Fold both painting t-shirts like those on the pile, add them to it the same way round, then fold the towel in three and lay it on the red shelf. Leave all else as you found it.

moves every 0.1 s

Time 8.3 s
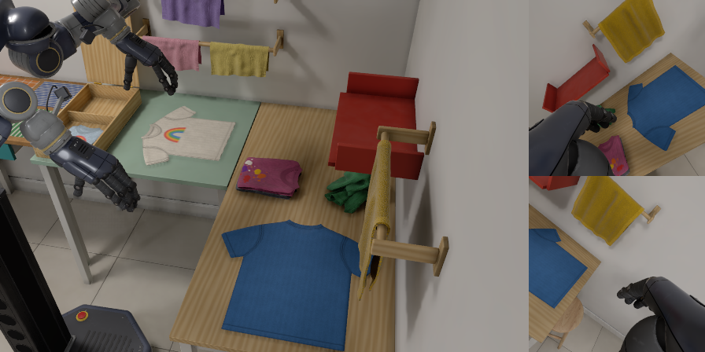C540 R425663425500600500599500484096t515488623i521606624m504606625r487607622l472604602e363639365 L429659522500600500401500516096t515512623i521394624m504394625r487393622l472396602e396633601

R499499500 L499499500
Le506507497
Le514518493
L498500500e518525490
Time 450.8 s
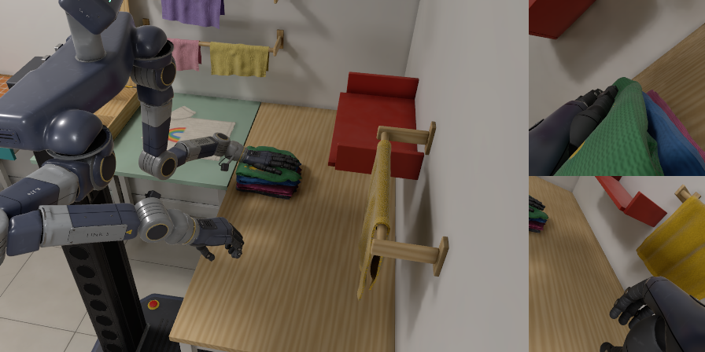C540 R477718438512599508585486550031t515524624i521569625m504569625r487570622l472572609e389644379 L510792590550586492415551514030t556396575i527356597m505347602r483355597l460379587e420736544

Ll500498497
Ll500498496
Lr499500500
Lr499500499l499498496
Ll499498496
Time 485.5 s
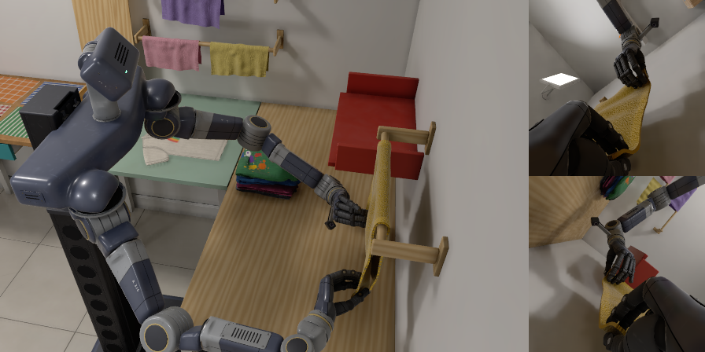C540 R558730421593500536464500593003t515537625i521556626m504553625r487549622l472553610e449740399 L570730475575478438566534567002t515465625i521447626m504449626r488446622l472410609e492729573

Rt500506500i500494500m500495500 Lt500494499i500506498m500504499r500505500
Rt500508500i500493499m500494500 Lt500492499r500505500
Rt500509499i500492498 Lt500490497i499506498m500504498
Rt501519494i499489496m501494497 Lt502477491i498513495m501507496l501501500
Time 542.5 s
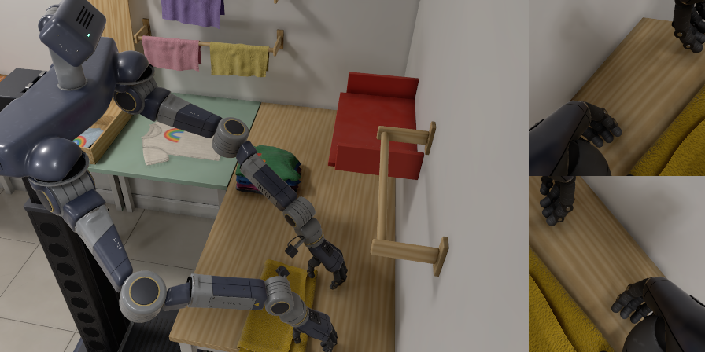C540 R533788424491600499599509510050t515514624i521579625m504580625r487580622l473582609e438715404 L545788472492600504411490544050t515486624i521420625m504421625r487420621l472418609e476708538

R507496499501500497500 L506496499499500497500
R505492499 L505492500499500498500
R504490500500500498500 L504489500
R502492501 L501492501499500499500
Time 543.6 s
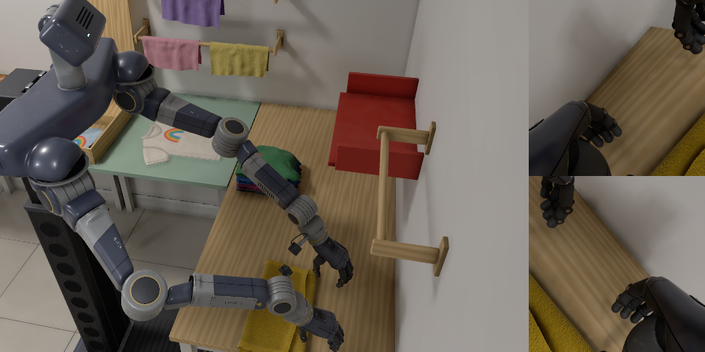C540 R536785423494600500599506510050t515514624i521579625m504580625r487580622l473582609e439714404 L548785471495600502410494544050t515486624i521420625m504421625r487420621l472418609e476708537

R499499501
hold
hold
R491494502500500499500t500503500i500499500m500499500r500497500l500497500e495497493 L492494503500499499500t500497500i500501500r500503500l500503500
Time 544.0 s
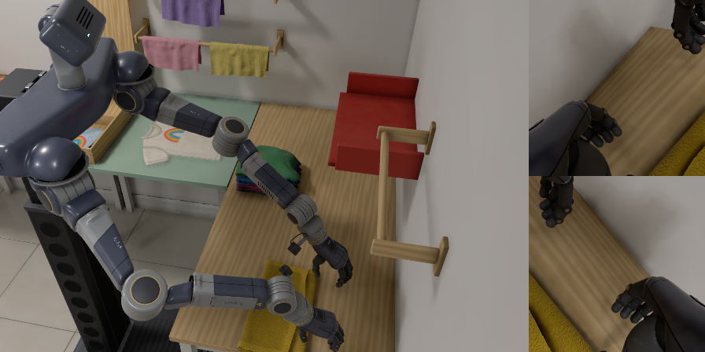C540 R537785423494600500599506510050t515514624i521579625m504580625r487580622l473582609e439714404 L548785472495600502411494544050t515486624i521420625m504421625r487420621l472418609e476707538

R484490502500500498500t501512499i500494500m500497500e487496485 L484489504499499498500t501488499i500506500m500503500
R479487502500500497500t500504500i500498500m500499500 L479487505499499498500t500497500i500501500m500501500e508490527
R476488504500500497500t500512498i500493499m500495499 L477488506499498498500t501489499i500506500m500504500e506489524
R474491504500500497500t499496500i500501500m500499500 L474491507499498498500t499504501i501500500m500501500e504492523
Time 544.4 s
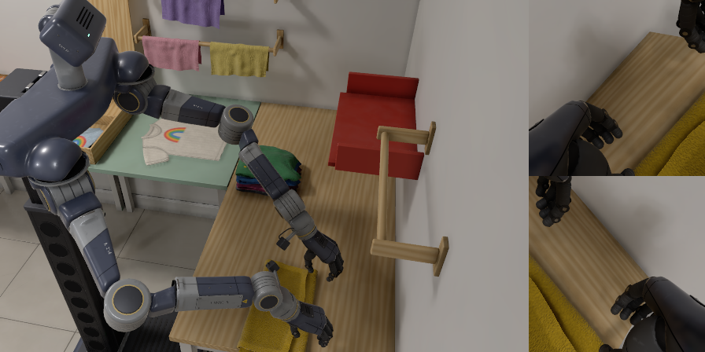C540 R529780424499600500599501510039t515522624i521575625m504577625r487578622l473579609e430713397 L541780473499600501409498542040t516478624i521424625m504423625r487423621l472421609e480703549

R471494503500500498500i500501500 L470494507499497498500
R466497503501500498500 L466497507499496498500i500498500
R463498504501500498500 L463498507499496498500t500503500
R462499504500500498500 L462499507499496498500e498503515
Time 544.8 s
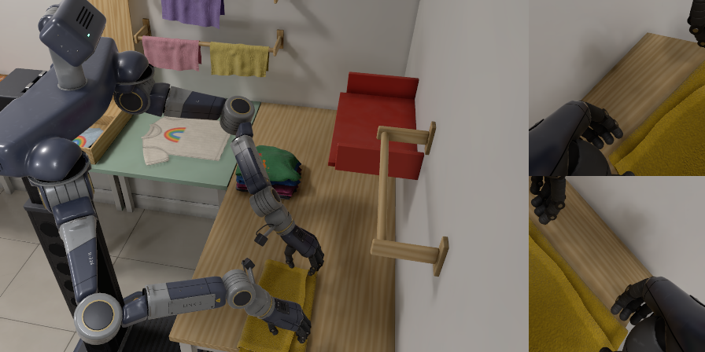C540 R514779425503600500599497510043t515518624i521576625m504576625r487578622l473579609e415717391 L526779476502600500407502537044t515482625i521424625m504424625r487423621l472421609e480703559

R462499504500500498500 L463499507499496498500e498503512
R465500504500500498500 L465500506499497499500e498505509
R469501504e471506498 L470502505499497499500e497507506
R473505504500500499500e476505500 L475505505500498499500e497508503
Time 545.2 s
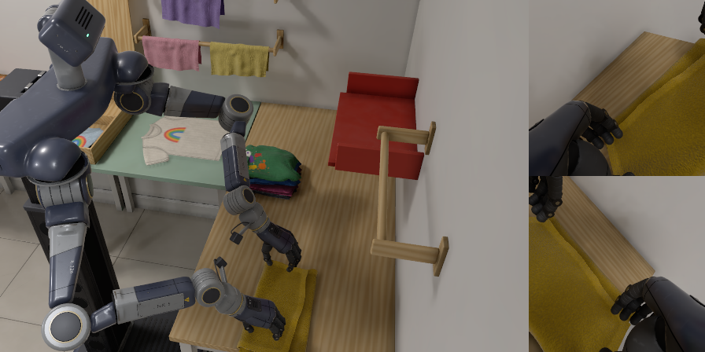C540 R499779427506600500599494510043t515518624i521576625m504576625r487577622l473579609e400722389 L512779479505600498406506532044t515483624i521424625m504424625r487423621l472421609e479705564

R476508504 L478508504500498499500e497508501
R479509504 L481509504
R483507503500500500500 L485508503500499500500
R490504502 L491505502
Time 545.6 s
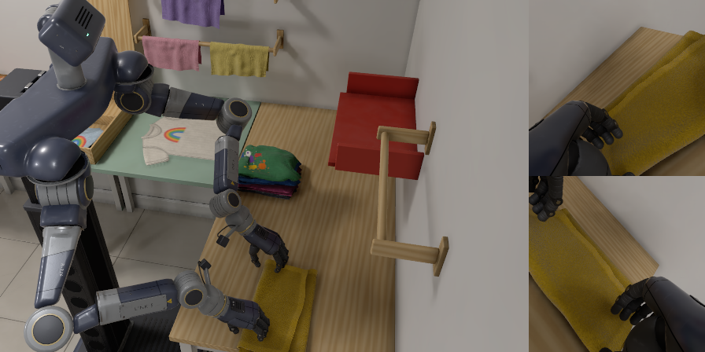C540 R490783428507600500599493509043t515518624i521576625m504576625r487577622l473579609e390725391 L504783480507600498405507530044t515483624i521424625m504424625r487423621l472421609e477709565

R496501501
hold
hold
hold
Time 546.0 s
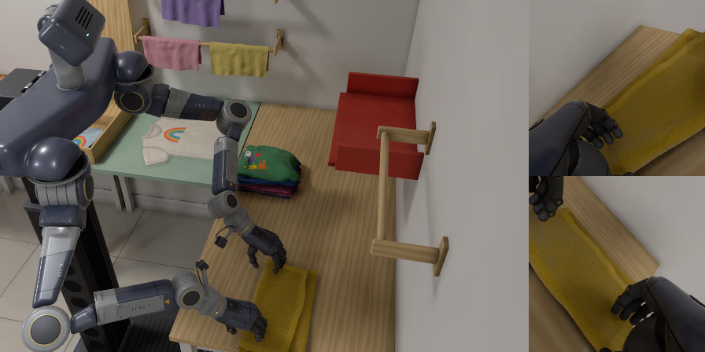C540 R490783428507600500599493509043t515518624i521576625m504576625r487577622l473579609e390725391 L503783480506600498405507530044t515483624i521424625m504424625r487423621l472421609e477709565

hold
hold
L500500501
hold
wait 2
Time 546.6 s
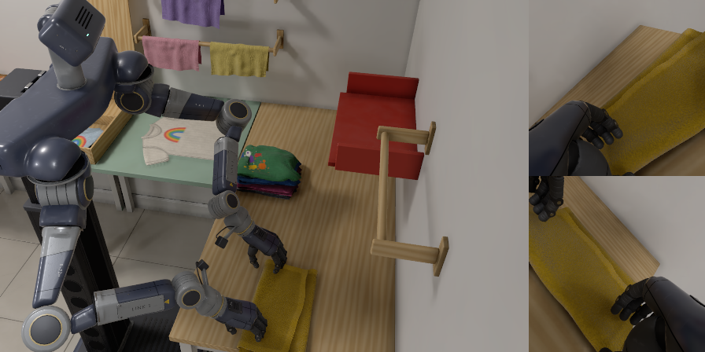C540 R490783428507600500599493509043t515518624i521576625m504576625r487577622l473579609e390725391 L503783480506600498405507530044t515483624i521424625m504424625r487423621l472421609e477709565

R499504501 L500503501
R498508501 L500508501
R498511501 L499511500
R498513501 L499512500
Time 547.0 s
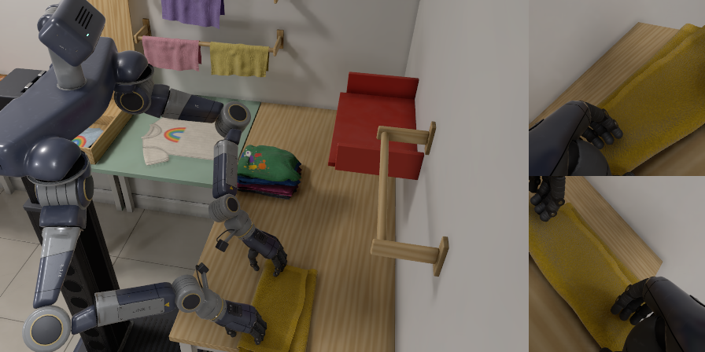C540 R489787428507600500599493509044t515518624i521576625m504576625r487577622l473579609e389726392 L503787480506600498405507530044t515483624i521424625m504424625r487423621l472421609e477711564

R498512501501499500500 L500511501
R498509501 L500509501
L499505501
R499501501 Le501499498
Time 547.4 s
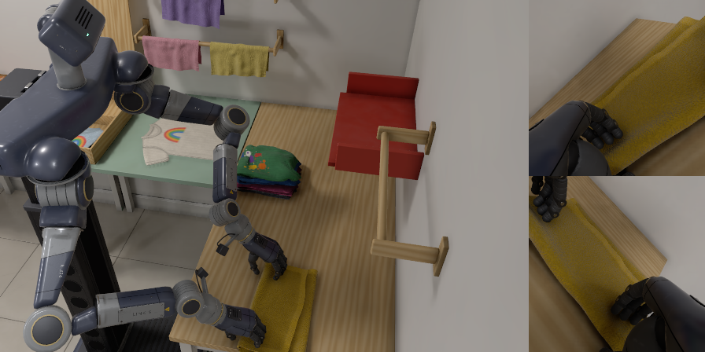C540 R489790428507600501599493510044t515518624i521576625m504577625r487577622l473579609e389727393 L503791480506600498405507530044t515483624i521424625m504424625r487423621l472421609e476713563

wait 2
Lm500500501
L500501501
R499500501i500500501
L499501501
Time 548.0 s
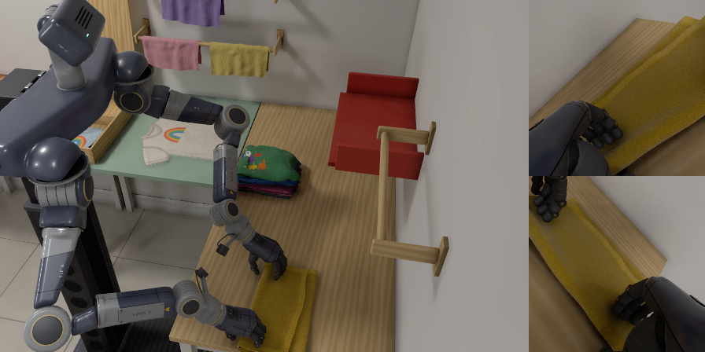C540 R489791428507600501599493510044t515518624i521577625m504577625r487577622l473579609e389727393 L503791480507600498405507530044t515483624i521424625m504424626r487423621l472421609e476713563

R499501501 L499502501
Rm500499500
L499502501
Ri500500499 Lm501500500
R500501501
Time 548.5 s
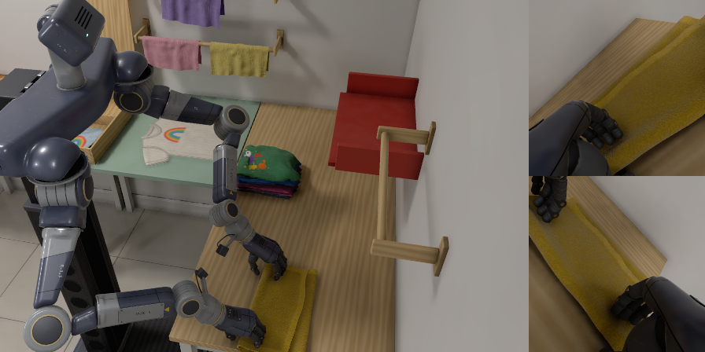C540 R489791428507600501599493510044t515518624i521576626m504577625r487577622l473579609e389728393 L503791480507600498405507530044t515483624i521424625m504424625r487423621l472421609e476713563

L499502501500499500500
Lm500499500
L499502501
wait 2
Rt500504500i500496500m500495499r500496500l500495500 L500502501t500496500i500504500m500503500r500504500l500504500
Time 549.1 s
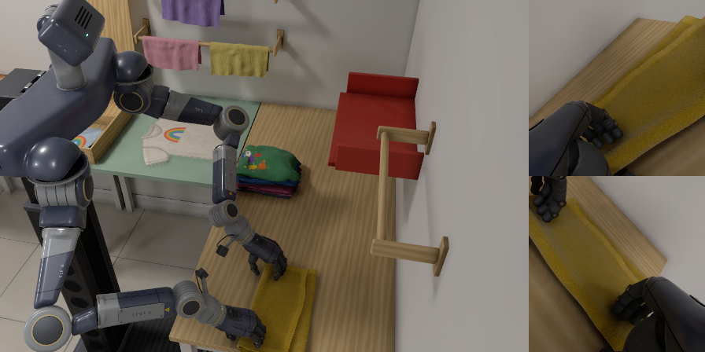C540 R489791428507600501599493510044t515518624i521576625m504576625r487577622l473579609e389728393 L504791480507600498405508529044t515483624i521424625m504424625r487423621l472421609e476714563

R500500501500500499500m500495500r500495500 L501502500500500500500t500495500i500505500m500504500r500505500
R502500501t500504500i500496500m500495500r500495500l500495500 L501502500t500495500m500504500l500504500
R502500501500500499500t500504500i500496500m500496500r500495500l500495500 L501502500500500500500t500496500i500504500m500504500r500505500l500505500
R502500501i500496500m500495500r500495500l500495500 L501502500499500499500t500496500i500504500m500504501r500505500l500505500
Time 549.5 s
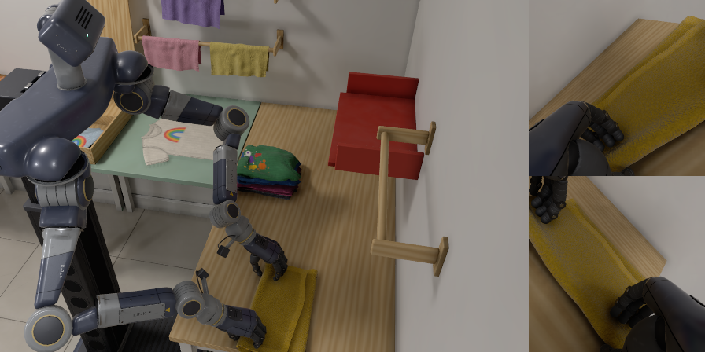C540 R490791429509600501599491510034t515522624i521571625m504571625r487572622l473573609e389728393 L505791480508600498405509529034t515478624i521429625m504429625r487428621l472426609e476714563

R502501501500500499500t500503500i500496500m500496500r500495500l500495500 L501503500t500496500i500504500m500504501l500505500
R503501501t500504500i500496500m500496500r500495500l500495500 L501502500t500496500i500504500m500504501r500505500l500505500
R503501501500500499500t500504500i500496500m500495500r500494500l500495500 L502502500500500500500t500495500i500504500m500505500r500505500l500505500
R502502501t500504500i500497500r500494500l500495500 L502503500500500499500t500495500i500504500m500505500r500505500l500505500
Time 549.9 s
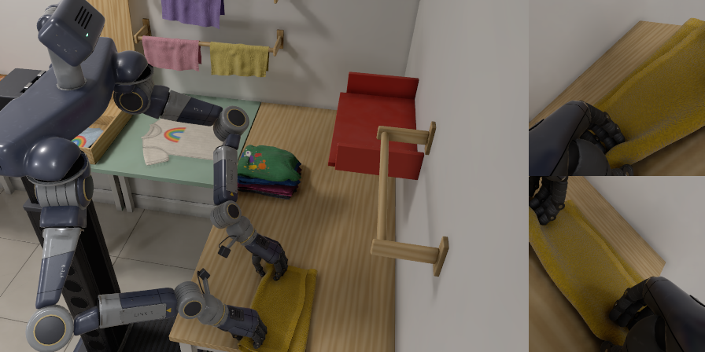C540 R491791429510599502599490510025t515526624i521566625m504565625r487565622l473566609e389729394 L506791479510599497405510529024t515473625i521434625m504434625r487434621l472433609e475714562

R502502501500500499500t500504500i500497500m500496500r500494500l500495500 L501503500t500495500i500504500m500505500r500505500l500506500
R502502501500500499500t500504500i500497500m500496500r500494500l500495500 L501502500500500499500t500495499i500503500m500504500r500505500l500506500
R502502501500500499500t500504500m500496501r500494500l500495500 L502502500t499494499i500504500m500504500r500505500l501506500
R503502501500500499500t500505500i500498501m500496501r500493499l500495500 L502503500499500500500t499494499i500504500m500505500r500505500l501506500
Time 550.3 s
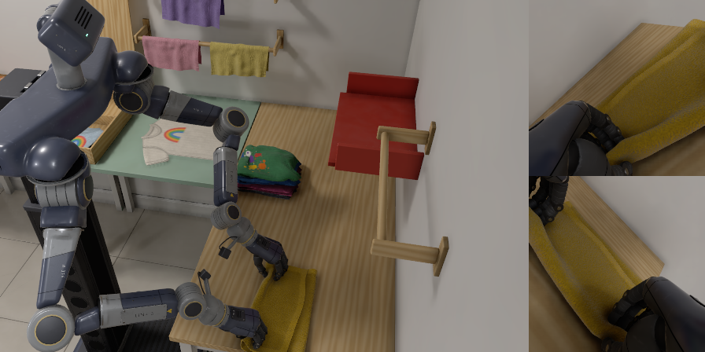C540 R492791429512599502599488510016t515530624i521561624m504560625r487559622l473560609e390730395 L507791479512599497405512529016t516470625i521439625m504439625r487439622l472440609e475714562

R503502501t500505500i500498501m500496501r501493499l500495500 L502503500499500500500r500505500l500506500
R502502501500500499500t500506500i500498501m500496501r501494499l500495500 L502503500500500499500t500496500i500504501m500504501r500505500l500506500
R502502501t500507499i500497500m500496500r500494500l500495500 L502503500t500498499m500505500r500506500l500506500
R502502500i500496500m500495500r500495500l500495500 L502503500500500500500t500498499i500504500m500505500r500506500l500505500
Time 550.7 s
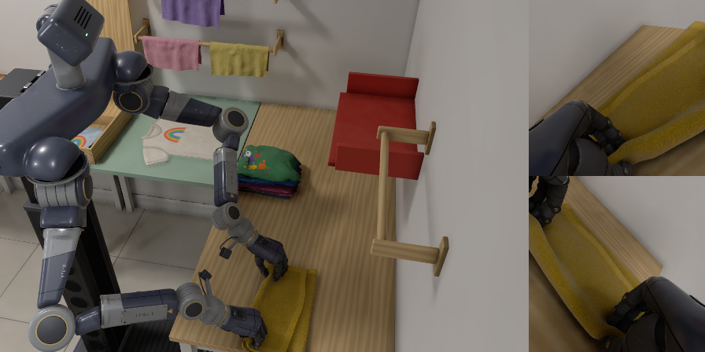C540 R494791429514599502598486510010t516532625i521557625m504556625r487552622l473554609e390730395 L508791479513599496405514529013t515471625i521443626m504443626r487445622l472448610e475715562

R502503500500500500500t499503499i500496500m500495500r500495500l500495500 L502503500i500506500m500506500r500506499
Ri500496500m500495500 L501503501500500500500i500505500m500505500r500507499
R500502500i500496501m500500499 L499503501i500506499m500506499
Ri500496500m500501500 L499503501i500506498m500506499
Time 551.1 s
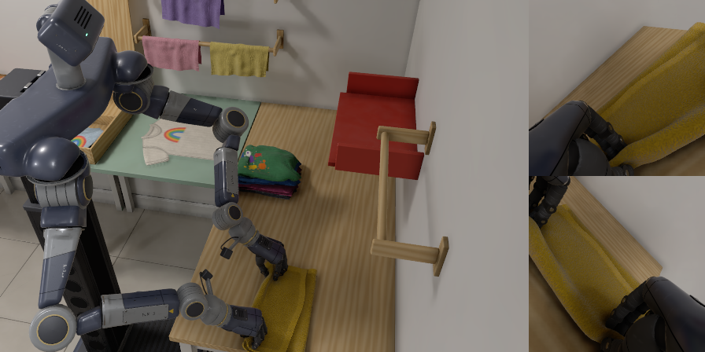C540 R494791429514599502598486510008t515529626i521553626m504552626r487548622l472549609e390730395 L509791478514599496406515529011t515474625i521448626m504448626r487452622l472451610e475715562

Ri500494499 Lt501482496i499508497m500504498
Rt500513497i500496498m500498499 Lt502469490i499514494m501507496
Rt502526492i499489496m501495498 Lt504459483i498519491m501510494
Rt503538484i499483492m501491496
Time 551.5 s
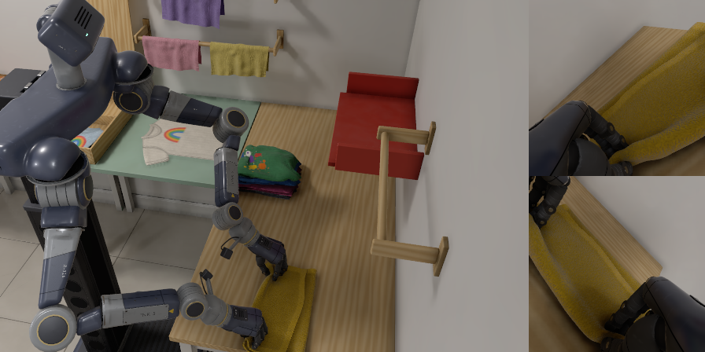C540 R494791429514599502598486510006t516531626i521550625m504553625r487548622l473549609e390730395 L509791478514599496405515529005t516470625i523451625m504449625r487453622l472451610e475715562

Rt504540482i498482491m501490496
Lt504463484i497520491m501511495
R499501500 L499502501500500500500
R499496500500501498500t503537482i497480491m500489495 L500497502499500499500t504463483i497521490
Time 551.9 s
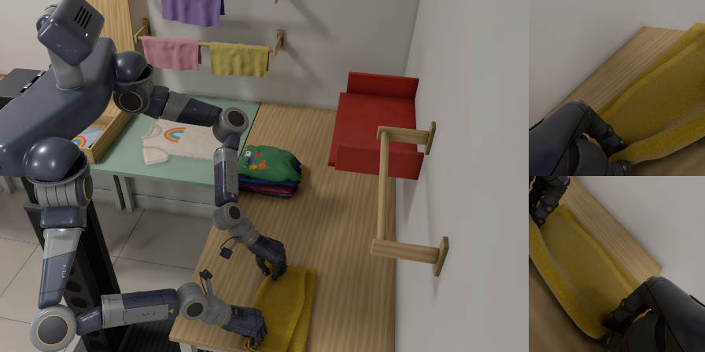C540 R494791429514599502598486510003t517534625i522551626m504553626r487548622l473549609e390730395 L509791478514599496406515529004t515469625i521450625m506450626r487453622l472451610e475715562

R500491500500501497500 L500491502499500497500t504462483m499511494
R500486501500500496500t503537482 L500486502499500496500
R500483501500500495500t503538482i497479490m503489494 L500484501499500496500m500512494
R501480501500500494500 L501482502498500495500t504462483e502494504
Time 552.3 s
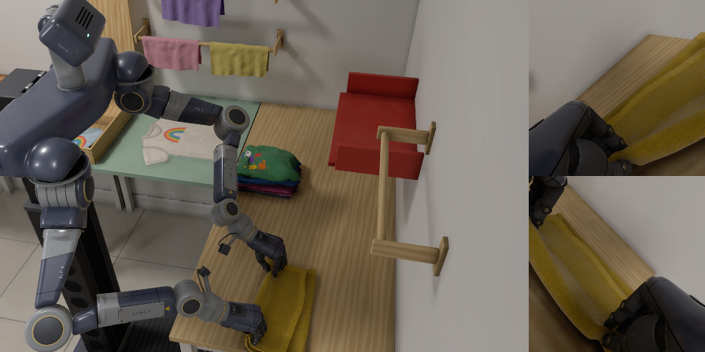C540 R495786429520598502598480509002t516535625i522551626m503552626r487547622l473549609e387731396 L509786478519598494406520529003t515468625i522451625m502451625r487453621l472451610e476714564

R502479501500500494500i497479490m502488494 L502480502498500494500m503511495e503492505
R504478501501500493500i498478490 L503478502498500493500e502493505
R505477502501500492500 L505477503498499493500t504461483e502494505
R507476503501500492500 L506476504498499492500e502494506
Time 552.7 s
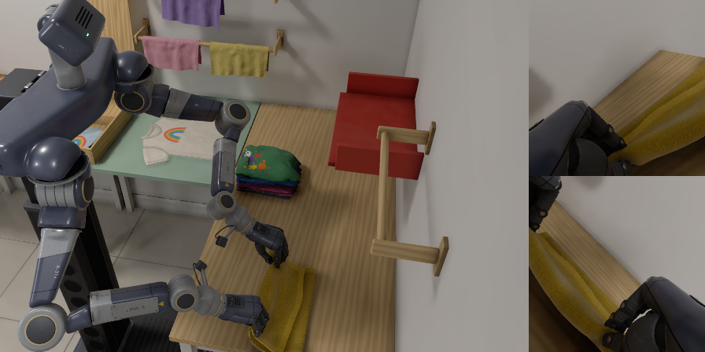C540 R497776429530595503595470509002t516535625i521551626m505552626r487547622l473549609e384731396 L511776479528595491409530528002t515468625i522450626m502451626r487453621l472451610e477711566

R508474503501500491500 L507474504497499491500m503512494e501495506
R508473504501500491500 L507473504497499491500e501493507
R507473504501500491500 L505473505497500491500e501493507
R505473505500500491500 L503474506498499492500t504462482e502492507
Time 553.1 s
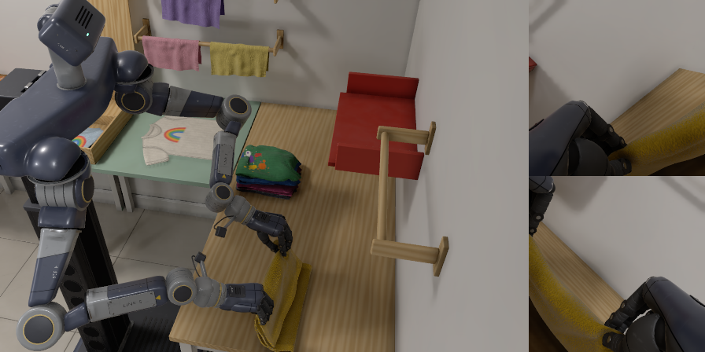C540 R502764431543590504590457509002t516535625i521552626m505552627r487547622l473549609e383732398 L515764480541590488413543525002t515467625i522449626m502451627r487453621l472451610e477708569

R504474506500500492500 L502474506498499493500e501494506
R504475506501500493500 L502475507498499493500e501493507
R504476507501499494500 L502477508498499493500e501492507
R503478507501499494500 L501479507499499494500
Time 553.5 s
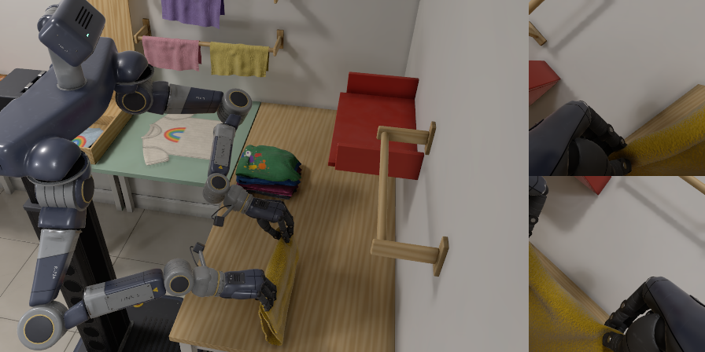C540 R504753433552585505585448509002t516536625i521552626m505552627r487547622l473549609e383734399 L517753483550585486418552523002t515467625i522449626m502450627r487453621l472451610e478704573

R502481507501499494500 L501480507499499495500
R501482506500500494500 L500482507499499495500
R501483506500500495500 L500484507499499495500
R500485506500500496500 L500485506499499496500
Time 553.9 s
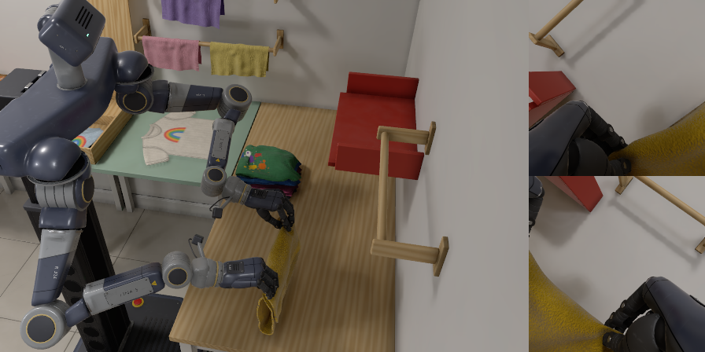C540 R506745436559581506580441509002t516536625i521552626m505553627r487547622l473549609e383736401 L518745486557581485422559521002t515467625i522449626m502450627r487453621l472451610e478702575

R500487505500500497500 L500487506499499497500e501493505
R500492504500500498500 L500492504499500498500
hold
hold
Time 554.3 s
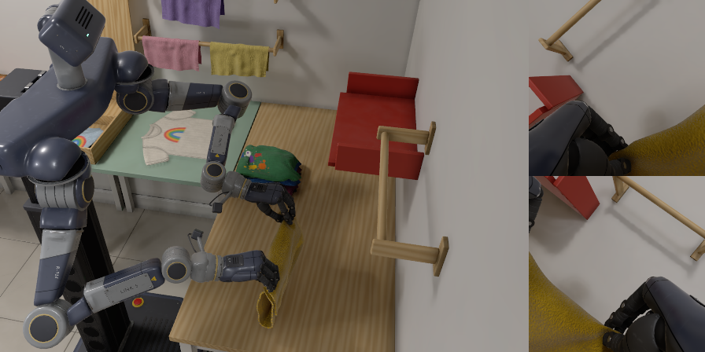C540 R506742437561579506579439509002t516536625i521552626m505553627r487547622l473549609e384737402 L518742487559579485423561520002t515467625i522449626m502450627r487453621l472451610e478700577

hold
hold
hold
hold
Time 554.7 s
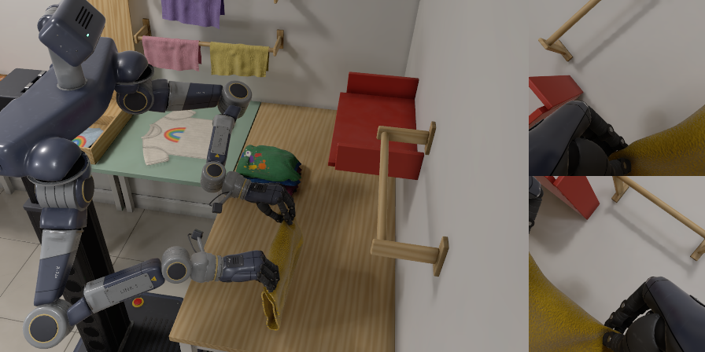C540 R506742437561579506579439509002t516536625i521552626m505553627r487547622l473549609e384737402 L518742487559579485423561520002t515467625i522449626m502450627r487453621l472451610e478700577

hold
hold
hold
hold
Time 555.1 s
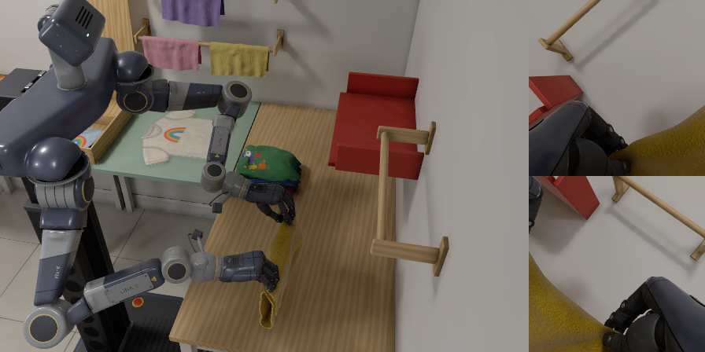C540 R506742437561579506579439509002t516536625i521552626m505553627r487547622l473549609e384737402 L518742487559579485423561520002t515467625i522449626m502450627r487453621l472451610e478701577

hold
hold
hold
hold
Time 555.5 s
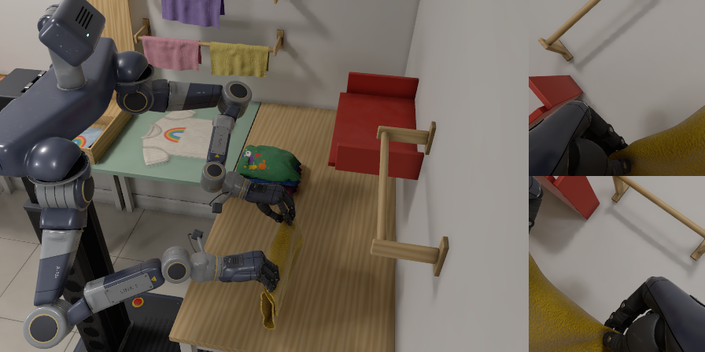C540 R506742437561579506579439509002t516536625i521552626m505553627r487547622l473549609e384737402 L518742487559579485423561520002t515467625i522449626m502450627r487453621l472451610e478701577

hold
hold
hold
hold
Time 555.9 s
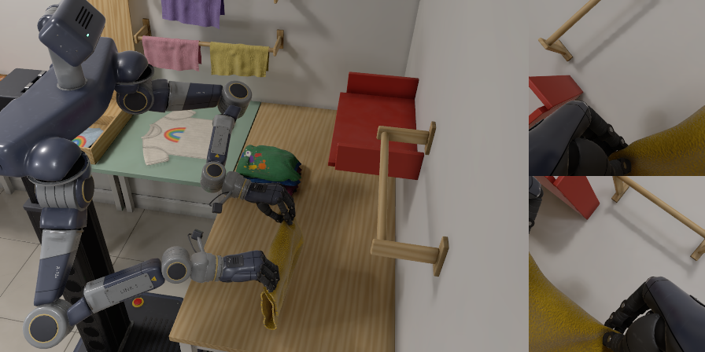C540 R506742437561579506579439509002t516536625i521552626m505553627r487547622l473549609e384737402 L518742487559579485423561520002t515467625i522449626m502450627r487453621l472451610e478701577

hold
hold
hold
hold
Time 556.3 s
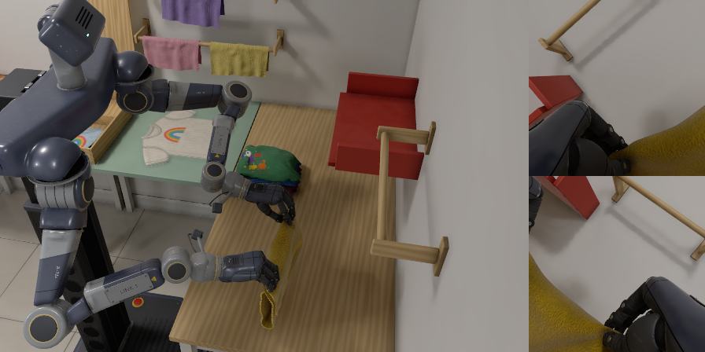C540 R506742437561579506579439509002t516536625i521552626m505553627r487547622l473549609e384737402 L518742487559579485423561520002t515467625i522449626m502450627r487453621l472451610e478701577

hold
B507504500
B519511500
Li496522489 B531518500
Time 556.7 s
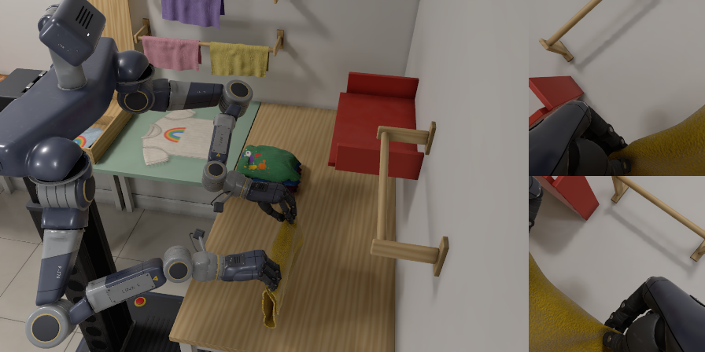C540 R508741438561579506578438508002t516536625i521552626m505553627r487547622l473549609e388737404 L520741488560579485424561520002t515467625i522449626m502450627r487453621l472451610e482701578

B534520500
B529517500
B517509500
hold
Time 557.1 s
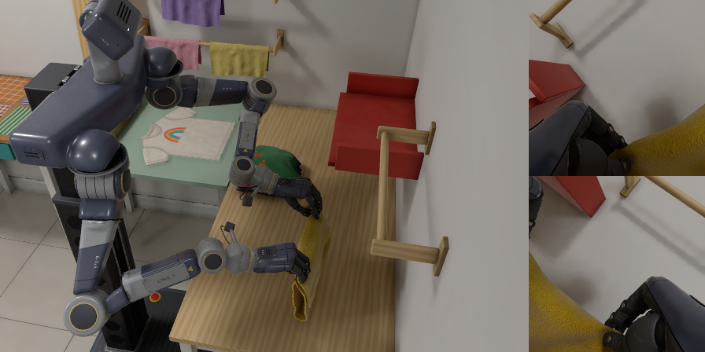C540 R526743445560580506579440509002t516536625i521552626m505553627r487547622l473549609e401737409 L538743495558580484423560519002t515466625i522449626m502450627r487453621l472451610e495701583

hold
hold
hold
hold
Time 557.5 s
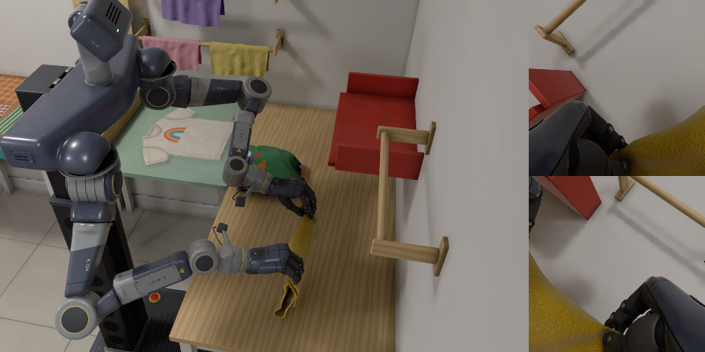C540 R521741442561579506578438508002t516536625i521552626m505553627r487547622l473549609e400737408 L533741493559579485424561520002t515466625i522449626m502450627r487453621l472451610e494700583

R504501503500499500500
hold
hold
hold
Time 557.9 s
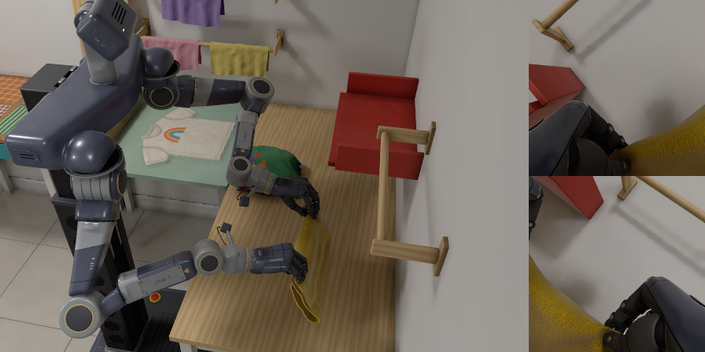C540 R523742443561579507578439509002t516536625i521552626m505553627r487547622l473549609e401737408 L535742494559579485423561520002t515466625i522449626m502450627r487453621l472451610e495701583

hold
hold
hold
R499498501 L499498501
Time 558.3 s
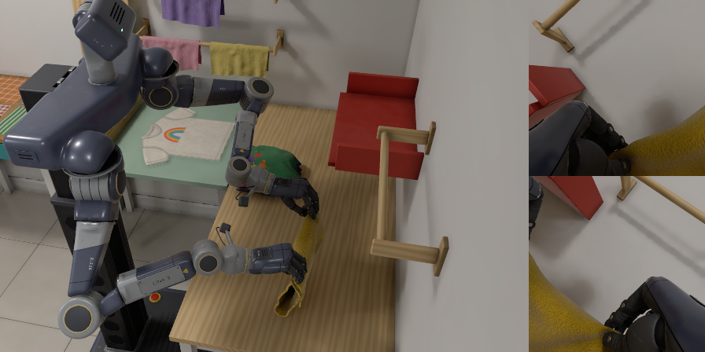C540 R523742443561579507578439509002t516536625i521552626m505553627r487547622l473549609e401737408 L535742493559579485423561520002t515466625i522449626m502450627r487453621l472451610e494701583

R499493501e501494500 L499493501e500494500
R499486500e501486500 L499486501e500487500
R498480500e501480500 L499480501e500481500
R498475501e502478498 L498475501e500478500
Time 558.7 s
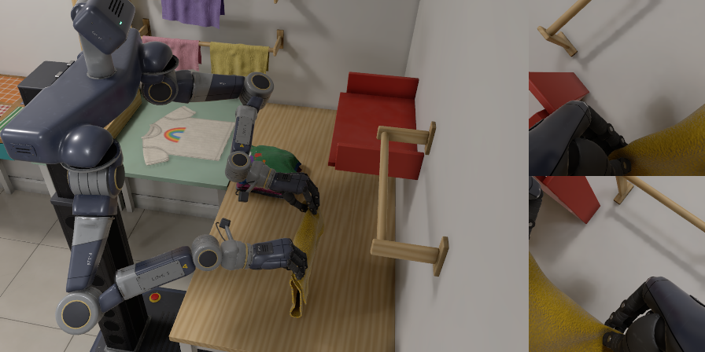C540 R523736443561579507578438509002t516536625i521552626m505553627r487547622l473549609e401731408 L535736493559579485423561520002t515466625i522449626m502450627r487453621l472451610e494695583

R499473501e504478498 L499473501e500477500
R499477501e503479499 L499477501e500479500
R499479500e501480500 L499479501e500480500
R499480500e501480501 L499480501e500481500
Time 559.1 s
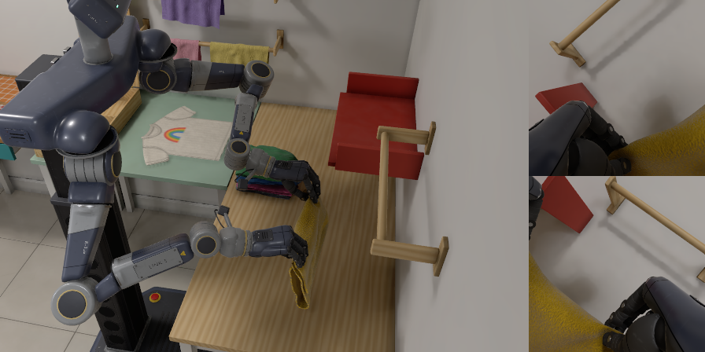C540 R523725443561579507578438509002t516536625i521552626m505553627r487547622l473549609e401722407 L535726493559579485423561520002t515466625i522449626m502450627r487453621l472451610e495685583

R499479501e501480500 L499479501e500480500
R499480501e501480500 L499480501e500480499
R499480501e501480500 L499480500e500480499
R499483501e500481502 L499483500e500482499
